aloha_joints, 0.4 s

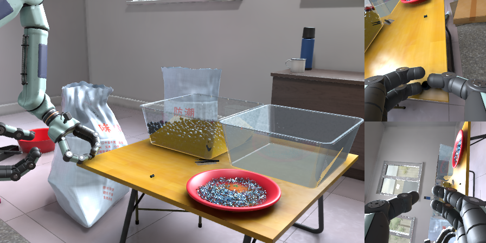R joints 16 93 32 138 97 115 -111, 452 159 160, 73 66 17, 13 11 -98, 23, tips 0 -23 176, 15 22 178, -15 22 178. L joints 58 34 -4 139 112 58 -141, 433 485 15, 77 -3 -64, -25 -94 -25, 5, tips 0 15 158, 15 -9 159, -15 -17 160. Torso joints 100. Camera 1025 -541 442, -25 93 -25, 96 26 1
[1.016, 0.588, -0.070, 2.429, 1.948, 1.006, -2.466, 0.04, 0.000, 0.015, 0.158, 0.015, -0.009, 0.159, -0.015, -0.017, 0.160, 0.271, 1.632, 0.555, 2.401, 1.688, 2.011, -1.938, 0.15, 0.000, -0.023, 0.176, 0.015, 0.022, 0.178, -0.015, 0.022, 0.178, 0.100]

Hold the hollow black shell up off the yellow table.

[1.013, 0.575, -0.070, 2.434, 1.944, 0.998, -2.450, 0.02, 0.000, 0.014, 0.158, 0.015, -0.009, 0.159, -0.015, -0.013, 0.159, 0.270, 1.631, 0.556, 2.402, 1.688, 2.011, -1.938, 0.16, 0.000, -0.024, 0.176, 0.015, 0.022, 0.178, -0.015, 0.022, 0.178, 0.100]
